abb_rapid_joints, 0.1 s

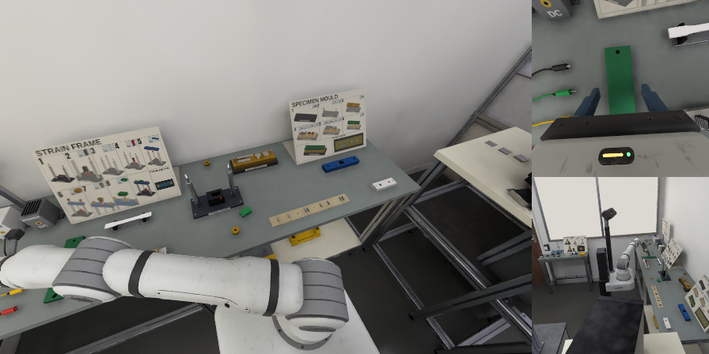R joints -67 74 38 -30 62 -96, 457 686 48, 47 -4 -88, -7 -100 1, 76. Torso joints 554. Base. Camera -2 124 734, 63 -22 -75, -33 -94 0
MoveAbsJ [-67.1,74.2,37.6,-30.2,62.3,-96.3], vmax, fine, tool0;
g_MoveTo 75.7;
Set_torso [554.4];
Set_base [0.0,0.0,0.0];

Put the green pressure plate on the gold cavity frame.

MoveAbsJ [-67.1,75.8,37.0,-30.5,61.5,-95.7], vmax, fine, tool0;
Set_base [0.1,0.0,0.0];
